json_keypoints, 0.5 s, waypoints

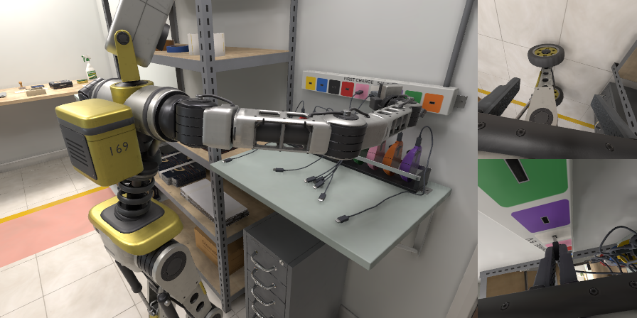R 660 -404 1180, 79 61 0, -1 0 -100, 8. L 145 336 523, -23 -31 -92, 96 -24 -16, 110. Base. Camera -333 -665 1408, 68 59 -43, 64 -77 -3
{"right": {"points": [564.7, -477.1, 1180.6, 659.6, -403.6, 1194.0, 659.4, -403.5, 1166.1]}, "left": {"points": [172.1, 373.2, 633.7, 207.0, 320.3, 512.9, 82.4, 351.4, 533.2]}, "base": [0.0, 0.0, 0.000]}

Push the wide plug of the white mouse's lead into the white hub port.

{"right": {"points": [571.2, -478.8, 1181.5, 666.2, -405.4, 1191.0, 666.0, -405.3, 1171.0]}, "left": {"points": [172.0, 373.2, 633.7, 207.0, 320.2, 512.9, 82.4, 351.4, 533.2]}}
